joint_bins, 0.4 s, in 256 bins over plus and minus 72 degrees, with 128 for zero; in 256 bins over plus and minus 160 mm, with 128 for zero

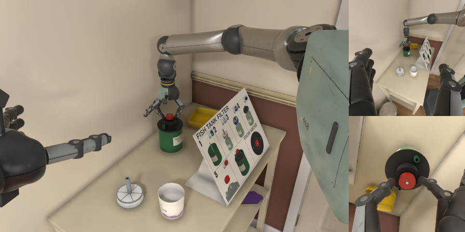R joints 59 68 -67 51 -79 -5 72, 468 -657 993, -1 0 -100, 100 -3 -1, 44, tips 0 -32 145, 23 103 129, 0 30 147, -23 100 131. L joints 89 46 -66 82 -61 56 141, 579 85 1435, -15 -95 -29, -98 18 -7, 126, tips 0 76 145, 23 -74 147, 0 -74 147, -23 -74 147. Torso joints 920. Base. Camera 364 466 1713, 6 -84 -54, -100 -5 -3

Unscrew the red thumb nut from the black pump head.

121 126 143 125 125 122 208 88 128 128 128 128 128 128 128 128 128 128 128 128 128 128 128 128 128 128 128 255 128 128 128 128 128 128 128 128 128 128 128 128 128 128 128 128
